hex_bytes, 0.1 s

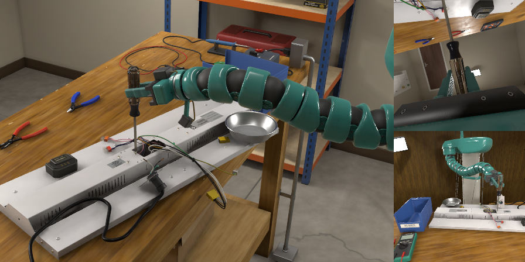R -130 580 1221, -84 32 43, -46 -1 -89, 25. Camera 808, 2 49 87, 100 -3 0

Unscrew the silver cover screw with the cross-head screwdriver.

7FD7F980478B80A7D4FF2
